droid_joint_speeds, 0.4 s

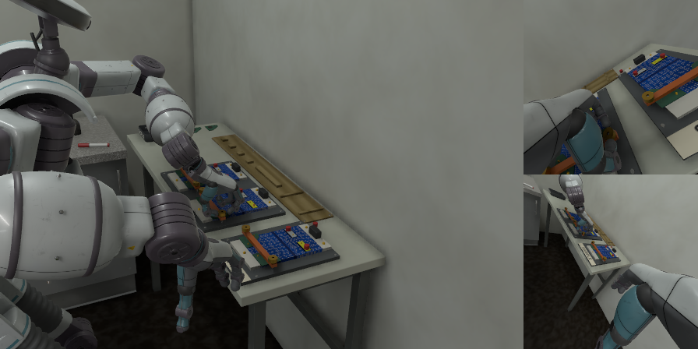R joints 97 132 -85 134 120 -46 -47, 297 -532 195, 0 0 -100, 83 56 0, 119, tips 21 -14 152, 30 130 154, 6 130 155. L joints 105 41 -108 132 30 -83 104, 549 45 22, -1 -2 -100, -100 -2 1, 15, tips 24 -33 133, 26 -83 135, 9 -54 93. Torso joints 463. Base. Camera 41 -1286 824, 39 82 -42, 91 -42 2

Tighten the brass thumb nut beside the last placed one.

[0.00, 0.01, 0.01, 0.01, 0.00, 0.00, 0.00, 0.00, 0.000, 0.000, 0.000, 0.000, 0.000, 0.000, 0.000, 0.000, 0.000, -0.22, -0.36, 0.30, -0.23, 0.51, -1.01, 1.26, 0.88, 0.000, 0.000, 0.000, 0.000, 0.000, 0.000, 0.000, 0.000, 0.000, -0.001, 0.000, 0.000, 0.000]
